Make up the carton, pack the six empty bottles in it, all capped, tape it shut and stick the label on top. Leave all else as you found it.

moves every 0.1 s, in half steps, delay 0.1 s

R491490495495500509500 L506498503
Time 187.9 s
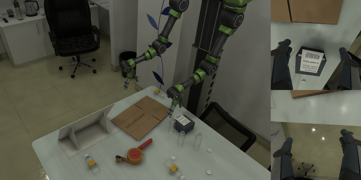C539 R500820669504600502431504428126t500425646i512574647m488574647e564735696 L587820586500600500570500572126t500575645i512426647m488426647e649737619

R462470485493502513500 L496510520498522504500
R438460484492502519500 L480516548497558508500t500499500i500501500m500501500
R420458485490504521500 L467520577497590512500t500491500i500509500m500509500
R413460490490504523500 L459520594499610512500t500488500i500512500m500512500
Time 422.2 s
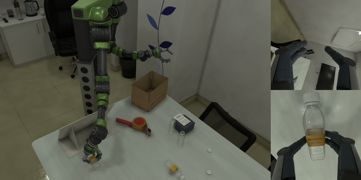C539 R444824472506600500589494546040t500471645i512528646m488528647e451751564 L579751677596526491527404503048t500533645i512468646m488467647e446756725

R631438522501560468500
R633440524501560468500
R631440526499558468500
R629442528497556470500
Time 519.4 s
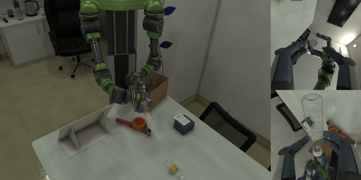C539 R523746512544586527413548487037t500473645i512527646m488527646e452733571 L520737535528519406532406490048t500533646i512468646m488468647e544759661

R520538589481484508500 L597384481532490559500
R515536599483482512500 L603400464526494566500
R512536605485480515500 L600416449525498570500
R510534612490480517500 L588432428523504572500
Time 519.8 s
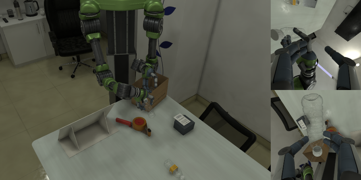C539 R526753529535591521412540473037t500473645i512527646m488527646e453741582 L538719529519546413566429477048t500533646i512468646m488468647e536760649

R509534616492478519500 L576440411523510572500
R509534616492478521500 L566444393524518568500
R507534616492480523500 L560442384528526566500
R507532618492480525500 L555438382532530561500
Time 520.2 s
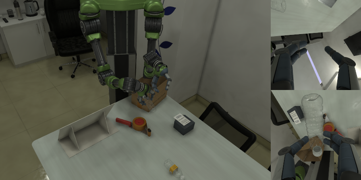C539 R527758545524595520412530462037t500473645i512527646m488527646e454746592 L547712514494559419584459464048t500533646i512468646m488468647e535755618

R507530618492482525500 L552430387534532561500
R507530618492482525500 L547422397538528559500
R507528618490482523500 L539416406541526556500
R507528616490484521500 L526412413543520552500
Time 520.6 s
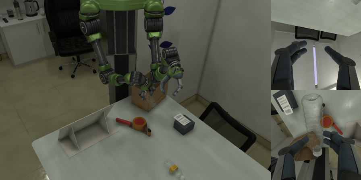C539 R529764566507599516414514451037t500473645i512527646m488527646e455750602 L555700495458567439583501444048t500533646i512468646m488468647e550737587

R507526616490484519500 L511412419545512548500
R507526616490484519500 L487416423546502544500
R509526616488484517500 L465426423546494536500
R507526616487484515500 L438444419543484526500
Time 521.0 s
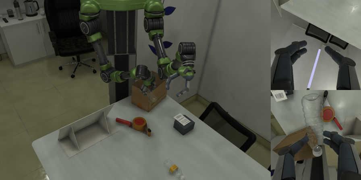C539 R530768584495599509418501443037t500473645i512527646m488527646e455753611 L553687482440568458577535447048t500533646i512468646m488468647e558713569

R507526616487484511500 L418464417538474515500
R505524618487484509500 L396490413528464501500
R505524618489484509500 L381508413519458490500
R505524618489484507500 L372528416506452475500
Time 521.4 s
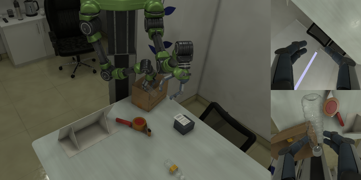C539 R532773602488599501423492436037t500473645i512527646m488527646e454755620 L537685468447574458585543469048t500533646i512468646m488468647e547697559

R505524618488484505500 L366538420493450463500
R503524618488484503500 L367542428475448452500
R501522618490482501500 L366538438461452445500
R501522618490482499500 L367530454444458441500
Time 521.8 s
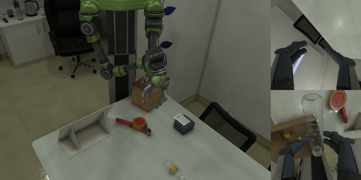C539 R533776619486599494429486431037t500473645i512527646m488527646e452756627 L520692456475578442597522489048t500533646i512468646m488468647e524696559

R501522618492482499500 L366524466432466442500
R503520618492482497500 L367534476423478449500
R504518612494482497500 L372542484424490459500
R504512582 L407538493443498473500
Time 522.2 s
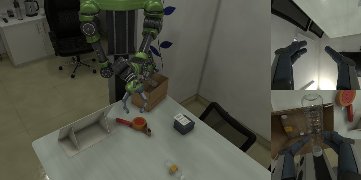C539 R533779637488599488436483425037t500473645i512527646m488527646e450757632 L499696450506553415600492502048t500533646i512468646m488468647e506708569

R502508546498492498500 L446522499
R502502518 L482508500486502495500
L496502500
hold
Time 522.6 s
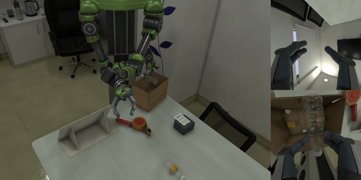C539 R533780643490599486439483423037t500473645i512527646m488527646e450757633 L493699449508539408599486503048t500533646i512468646m488468647e502713573

hold
R496542496
R491586489
R486622483
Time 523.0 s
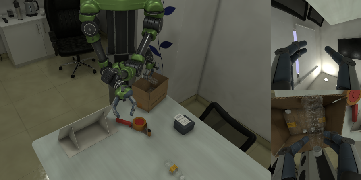C539 R533785642489599487439483423037t500473645i512527646m488527646e448758633 L493699450508539408599486503048t500533646i512468646m488468647e502713573

R484632481
R484634483
R484634483
R484634483
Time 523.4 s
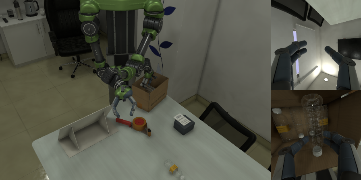C539 R531807639489599487439483423037t500473645i512527646m488527646e440759633 L493699449508539408599486503048t500533646i512468646m488468647e503713573

R485628485
R489592489
R493550495
hold
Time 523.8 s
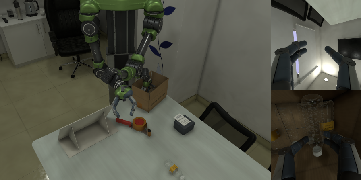C539 R529824637489599487439483423037t500473645i512527646m488527646e438759632 L493699449508539408599486503048t500533646i512468646m488468647e503713573

hold
R500500502
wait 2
R500500502
R500504502
R500508500
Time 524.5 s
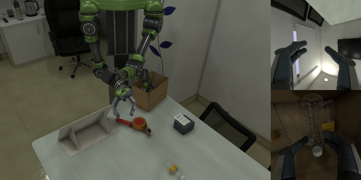C539 R529824637490599487439483423037t500473645i512527646m488527646e438759632 L493699449508539408599486503048t500533646i512468646m488468647e503713573

R498512500
R498514500
R498516500
R498516500
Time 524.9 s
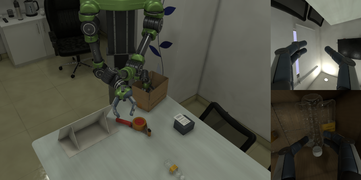C539 R528827636490599487439483423037t500473645i512527646m488527646e438759632 L493699449508539408599486503048t500533646i512468646m488468647e503713573

R498516500500502500500
R498514500
R498514500
R498514500
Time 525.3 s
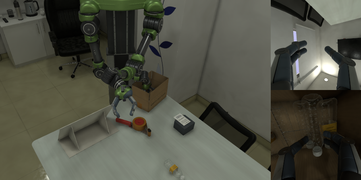C539 R528829636489599487438483423037t500473645i512527646m488527646e438759632 L493699449508539408599486503048t500533646i512468646m488468647e503713573

R498516500
R500516500
R498518498
R500496502
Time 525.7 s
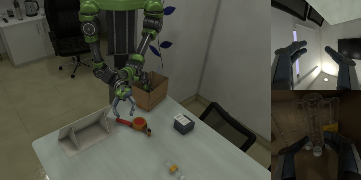C539 R528831636490599487438484423036t500475644i512528646m488528646e438759632 L492699450508539408599486503048t500533646i512468646m488468647e503713573

hold
hold
hold
R500498502
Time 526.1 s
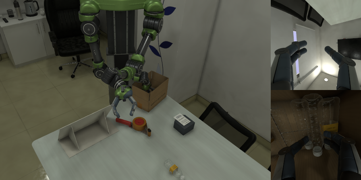C539 R528830636489599487438483423037t500474645i512528646m488527646e438759632 L493699449508539408599486503048t500533646i512468646m488468647e503713573

hold
Rt500504499i500496499m500496499
Rt500501500i500499500m500499500
Rt500499500i500502500m500502500
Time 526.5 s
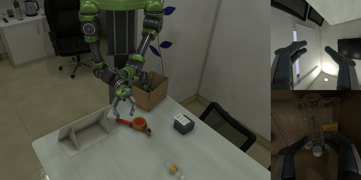C539 R528830636490599487438483423038t500473645i512528646m488528646e438759632 L493699449508539408599486503048t500533646i512468646m488468647e503713573

Rt500497500i500503500m500503500
Rt500496500i500504500m500504500
Rt500492500i500506500m500506500
Rt500492500i500504500
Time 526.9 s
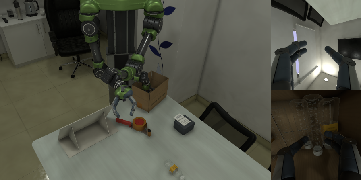C539 R528830636490599487438483423046t500469645i512532646m488532646e438759632 L493699449508539408599486503048t500533646i512468646m488468647e503713573

Rt500492500m500502500
Rt500494501m500501501
hold
R500490504
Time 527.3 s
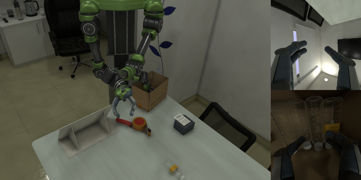C539 R528830636490599487438483423057t500460646i512535646m488535647e438759632 L493699449508539408599486503048t500533646i512468646m488468647e503713573

R503470506t500501500
R507440509t500502500
R509414513t500503500
R511396515t500503500
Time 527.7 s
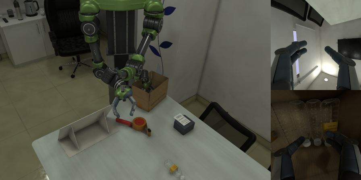C539 R529822637490599487438483423056t500462646i512535646m488535647e438759632 L493699449508539408599486503048t500533646i512468646m488468647e503713573

R514388517
R514386517
R514386519
R512384519
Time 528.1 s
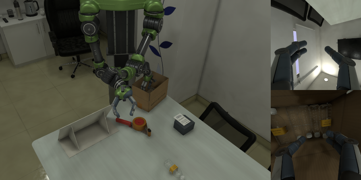C539 R531804639490599487438483423054t500464646i512535646m488535647e440759633 L493699449508539408599486503048t500533646i512468646m488468647e503713573

R512384517
R510398497500504498500 L514506503497488512500t500508500i500492500m500492500
R506422461499514494500 L539522504489464537500t500509500i500491500m500491500
R501444426499522490500 L564536502485444560500
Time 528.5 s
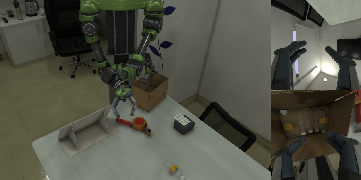C539 R533787639491599487436484424054t500464646i512535646m488535647e445758633 L495700450511538408599492509059t500539646i512463646m488463647e503713573

R497458406499528486500 L578544501483432572500
R497462398497530484500 L586542500483428578500
R495464398496530482500 L589542504483426578500
R497464398496530482500 L589540510483424580500
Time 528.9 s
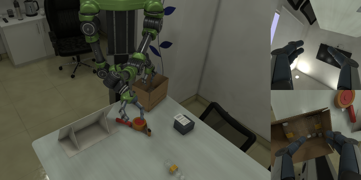C539 R532781623497599487424490436054t500464646i512535646m488535647e443759630 L508707449530538412583534543065t500542646i512459646m488459647e505706568

R495464400496530482500 L590540514485424578500
R495464400494530482500 L588540518483424578500
R493464400494532482500 L586540520483422576500
R493464398492530481500 L584542522481422576500
